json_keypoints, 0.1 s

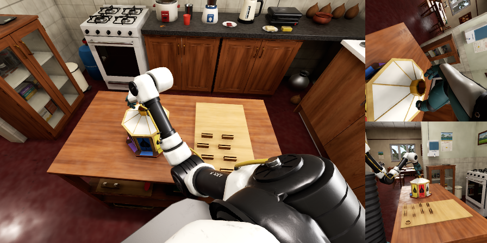R 568 -198 1041, 29 -25 -92, 66 75 1, 68, tips 15 5 124, 24 88 125, 6 88 125, -10 41 61, -22 41 54. Base. Head -35 50. Camera 55 -48 1542, 52 -37 -77, -58 -82 0
{"arm": {"points": [533.6, -168.3, 1151.9, 539.3, -231.2, 1040.6, 597.5, -164.7, 1041.1], "thumb": [14.5, 4.9, 124.1], "index": [23.5, 88.5, 125.3], "middle": [5.7, 88.0, 125.1], "ring": [-10.1, 40.8, 60.9], "little": [-22.3, 40.9, 54.2]}, "base": [0.0, 0.0, 0.000], "head": [-0.615, 0.874]}

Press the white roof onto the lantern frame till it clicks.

{"arm": {"points": [522.1, -167.6, 1180.2, 528.2, -229.6, 1069.0, 585.2, -164.7, 1069.4], "thumb": [14.5, 6.0, 124.0], "index": [23.6, 87.8, 125.5], "middle": [5.9, 88.0, 125.3], "ring": [-10.2, 40.4, 62.9], "little": [-21.4, 39.3, 57.9]}}
